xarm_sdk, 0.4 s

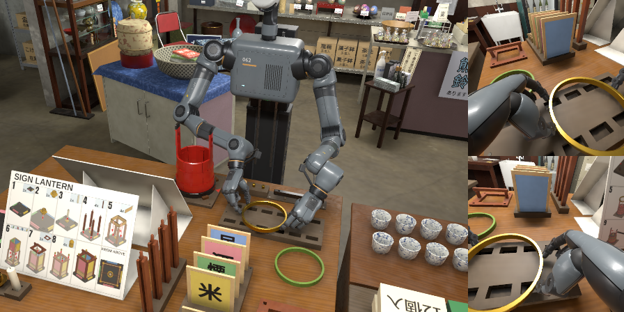R 560 59 48, 13 48 -87, 91 -40 -9, 26, tips 13 17 123, 26 77 125, 6 44 69, -13 40 61. L 597 229 50, -11 -48 -87, -99 5 9, 25, tips 14 -20 123, 26 -79 125, 6 -44 70, -13 -40 62. Base. Camera 1661 328 938, -82 -23 -51, -29 96 4
right.set_servo_cartesian([560.3, 59.0, 48.4, -174.2, -29.0, 63.4])
right.set_gripper_position(235)
right.move_thumb(13.2, 17.5, 123.3)
right.move_index(26.3, 77.0, 124.8)
right.move_middle(5.6, 43.9, 68.6)
right.move_ring(-13.2, 40.4, 61.2)
left.set_servo_cartesian([597.1, 228.9, 50.3, 173.8, -29.0, -90.0])
left.set_gripper_position(223)
left.move_thumb(14.3, -19.9, 123.1)
left.move_index(26.5, -79.3, 124.7)
left.move_middle(5.6, -43.8, 69.8)
left.move_ring(-13.2, -40.3, 62.1)
base.move(0.0, 0.0, 0.0)

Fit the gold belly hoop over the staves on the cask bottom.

right.set_servo_cartesian([559.0, 66.0, 94.1, -174.1, -29.7, 64.1])
right.set_gripper_position(211)
right.move_thumb(17.2, 18.5, 123.3)
right.move_index(26.3, 75.1, 125.0)
right.move_middle(5.6, 43.9, 69.2)
right.move_ring(-13.3, 41.0, 61.1)
left.set_servo_cartesian([595.4, 220.8, 93.1, 173.7, -29.6, -91.0])
left.set_gripper_position(90)
left.move_thumb(17.0, -24.6, 122.6)
left.move_index(25.5, -71.8, 123.9)
left.move_middle(5.6, -43.8, 68.2)
left.move_ring(-13.2, -41.3, 61.1)
